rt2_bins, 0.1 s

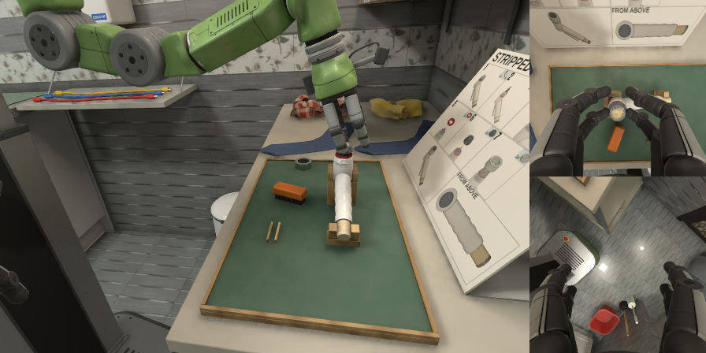R 404 -212 137, 11 6 -99, 76 -65 5, 126, tips 18 -74 147, 18 74 147, -18 74 147, -18 -74 147. L 618 288 151, 33 6 -94, 17 -99 0, 19, tips 18 17 147, 18 -17 147, -18 -19 147, -18 19 147. Base. Camera 686 -239 360, -38 80 -47, 92 39 -7

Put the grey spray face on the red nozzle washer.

0 128 128 128 128 128 128 0 128 128 128 128 128 128 128 128 128 128 128 128 128 128 127 128 128 128 216 128 128 128 128 128 128 128 128 128 128 128 128 128 128 128
